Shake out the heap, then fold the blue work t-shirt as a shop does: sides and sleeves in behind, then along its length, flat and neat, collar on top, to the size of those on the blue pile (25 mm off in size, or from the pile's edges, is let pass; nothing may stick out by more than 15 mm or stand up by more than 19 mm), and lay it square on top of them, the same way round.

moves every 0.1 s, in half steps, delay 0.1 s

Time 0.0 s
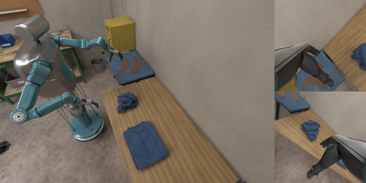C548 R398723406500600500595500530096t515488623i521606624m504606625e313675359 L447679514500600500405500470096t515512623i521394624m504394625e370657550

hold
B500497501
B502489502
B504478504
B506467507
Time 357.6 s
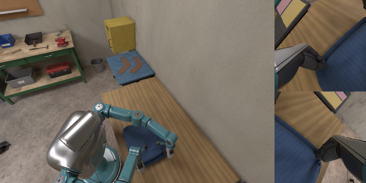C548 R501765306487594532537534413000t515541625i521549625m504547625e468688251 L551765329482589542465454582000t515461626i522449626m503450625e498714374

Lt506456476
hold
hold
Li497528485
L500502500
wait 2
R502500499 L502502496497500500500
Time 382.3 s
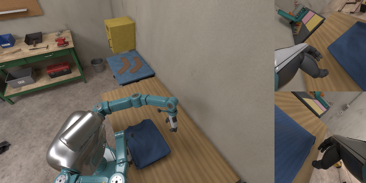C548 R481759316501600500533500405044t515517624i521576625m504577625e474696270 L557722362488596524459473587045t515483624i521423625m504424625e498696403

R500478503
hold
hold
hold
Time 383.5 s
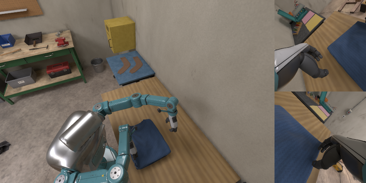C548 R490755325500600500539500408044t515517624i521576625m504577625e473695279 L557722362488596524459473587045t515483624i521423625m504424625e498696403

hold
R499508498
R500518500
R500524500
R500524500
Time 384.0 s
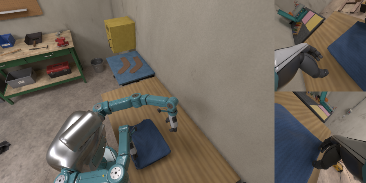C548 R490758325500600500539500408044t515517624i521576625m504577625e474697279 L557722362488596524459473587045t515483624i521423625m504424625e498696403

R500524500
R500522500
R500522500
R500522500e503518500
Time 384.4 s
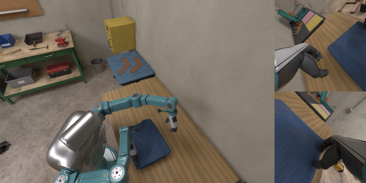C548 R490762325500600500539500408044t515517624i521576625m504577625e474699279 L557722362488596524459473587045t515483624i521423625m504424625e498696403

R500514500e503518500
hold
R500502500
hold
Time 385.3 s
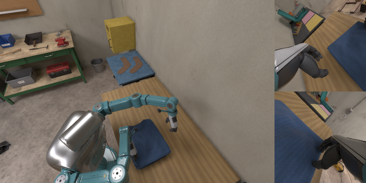C548 R490760325500600500539500408045t515517624i521577626m504577625e474700279 L557722362488596524459473587045t515483624i521423625m504424625e498696403

R502472499
Ri500500499
R500500500
hold
hold
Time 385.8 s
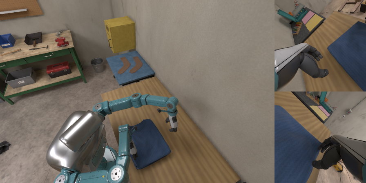C548 R490755325500600500539500408044t515517624i521576625m504577625e474697278 L557722362488596524459473587045t515483624i521423625m504424625e498696403

R494500515e498496514
R488500527e496494528
R486500534e496494534
R488500530e496498531
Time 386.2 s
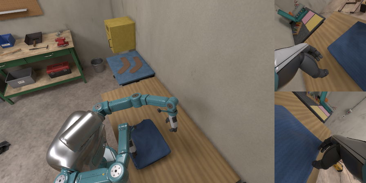C548 R488755330500600500539500408044t515517624i521576625m504577625e473696283 L557722362488596524459473587045t515483624i521423625m504424625e498696403

R492500519e497500520
hold
hold
hold
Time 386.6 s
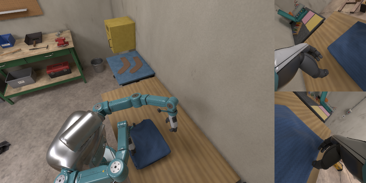C548 R487755332500600500539500408044t515517624i521576625m504577625e473696286 L557722362488596524459473587045t515483624i521423625m504424625e498696403

R500510500
R500520500
R500524500
R500524500
R500522500
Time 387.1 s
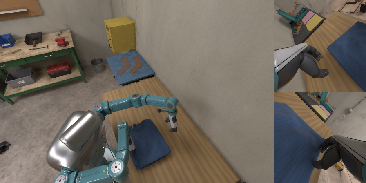C548 R487758332500600500539500408044t515517624i521576625m504577625e473698286 L557722362488596524459473587045t515483624i521423625m504424625e498696403

R500522500
R500524500
R500522500
R500514500
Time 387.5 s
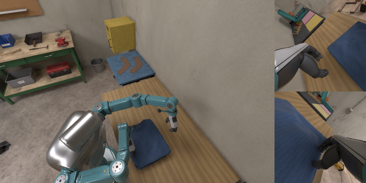C548 R487764332500600500539500408044t515517624i521576625m504577625e474701286 L557722362488596524459473587045t515483624i521423625m504424625e498696403

hold
Ri500500501
hold
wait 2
R500482500
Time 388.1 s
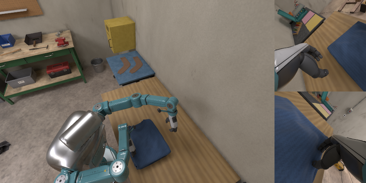C548 R487765332500600500539500408044t515517624i521576626m504577625e474701286 L557722362488596524459473587045t515483624i521423625m504424625e498696403

R500464500
R502454499
R500456500
R500472500
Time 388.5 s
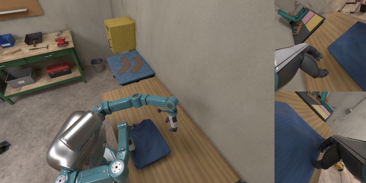C548 R487756332500600500539500408044t515517624i521576626m504577625e473697286 L557722362488596524459473587045t515483624i521423625m504424625e498696403

hold
hold
hold
R509500508500488500500
R516500518500476500500
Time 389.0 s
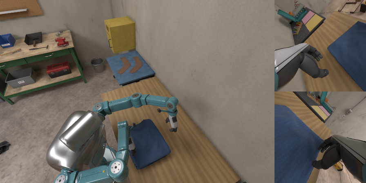C548 R487755332500600500539500408044t515517624i521576626m504577625e473696286 L557722362488596524459473587045t515483624i521423625m504424625e498696403

R520500523500470500500
R520500523500468500500
R520500523500468500500
R520500523500470500500e496488505
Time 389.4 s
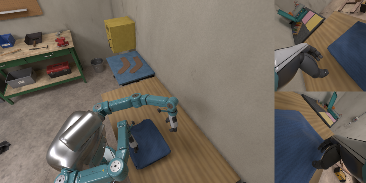C548 R491755337500600500559500419044t515517624i521576626m504577625e472695287 L557722362488596524459473587045t515483624i521423625m504424625e498696403

R520500523500470500500
R520500523502470499500
R520500523502470499500
R519500521500472500500
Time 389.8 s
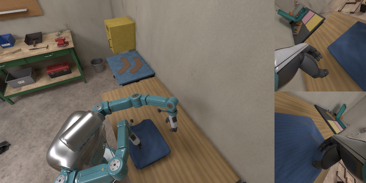C548 R495755341500600500573500432044t515517624i521576626m504577625e472694287 L557722362488596524459473587045t515483624i521423625m504424625e498696403

R513500513500482500500
hold
hold
hold
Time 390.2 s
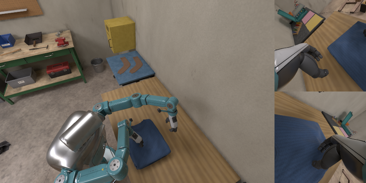C548 R498755344500600500582500443044t515517624i521576626m504577625e472694287 L557722362488596524459473587045t515483624i521423625m504424625e498696403

R500508500
R500518500e504520499
R500524500e507532500
R500524500e506530498
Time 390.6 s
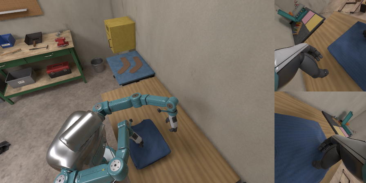C548 R498757344500600500582500443044t515517624i521576626m504577625e472696287 L557722362488596524459473587045t515483624i521423625m504424625e498696403

R500524500e505526496
R500522500e504526499
R500524500e504530499
R500522500e503528498
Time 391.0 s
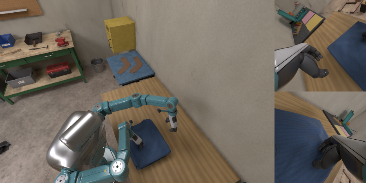C548 R498762344500600500582500443044t515517624i521576626m504577625e474702287 L557722362488596524459473587045t515483624i521423625m504424625e498696403

R498514501
Ri500500499
hold
hold
R500502500
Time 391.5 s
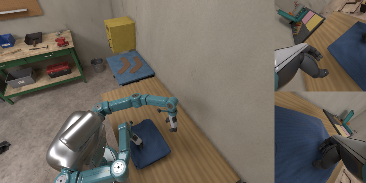C548 R497765344500600500582500442044t515517624i521576625m504577625e474705287 L557722362488596524459473587045t515483624i521423625m504424625e498696403

Rm500499500
hold
R500492500
R500474500m499500500
R500460500
R500454500
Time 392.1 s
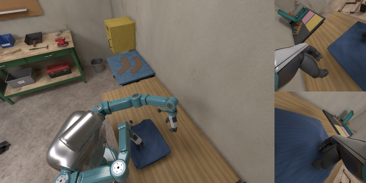C548 R498760344500600500582500443044t515517624i521576625m504576625e474703287 L557722362488596524459473587045t515483624i521423625m504424625e498696403

R500464500
R500480500m501500500
hold
R500500500
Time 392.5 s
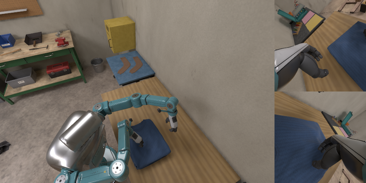C548 R497755344500600500582500443044t515517624i521576625m504576625e474701286 L557722362488596524459473587045t515483624i521423625m504424625e498696403

hold
R503502498
R514500492
R525500486
R531500481
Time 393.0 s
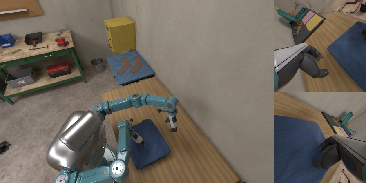C548 R500755343500600500582500443044t515517624i521576625m504576625e474701285 L557722362488596524459473587045t515483624i521423625m504424625e498696403

R529500482
R519500488
hold
hold
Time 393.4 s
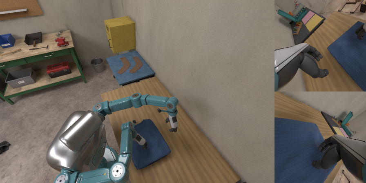C548 R504755340500600500582500443044t515517624i521576625m504576625e474701283 L557722362488596524459473587045t515483624i521423625m504424625e498696403

hold
R500510500
R500520500
R498524501
R500522500
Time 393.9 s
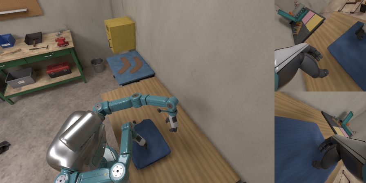C548 R504757340500600500582500443044t515517624i521576625m504576625e474702283 L557722362488596524459473587045t515483624i521423625m504424625e498696403

R500522500e500504500
R500524500
R500522500
R500522500e503524498
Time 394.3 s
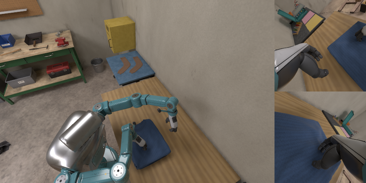C548 R504762340500600500582500443044t515517624i521576625m504576625e474704283 L557722362488596524459473587045t515483624i521423625m504424625e498695403

R500514500
hold
Ri500500501
Rm500501500
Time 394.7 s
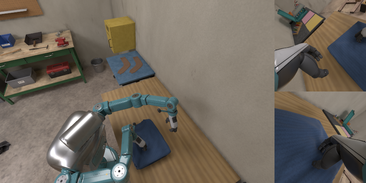C548 R504765340500600500582500443044t515517624i521576625m504576625e475707283 L557722362488596524459473587045t515483624i521423625m504424625e498696403

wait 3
Rm499501501
R500496500
R500480500i500501500
R500464500
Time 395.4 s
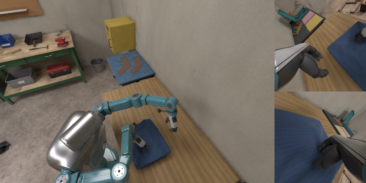C548 R504764340500600500582500443044t515517624i521576626m504577626e475706283 L557722362488596524459473587045t515483624i521423625m504424625e498696403

R500454500
R500458500m501499499
R500476500
hold
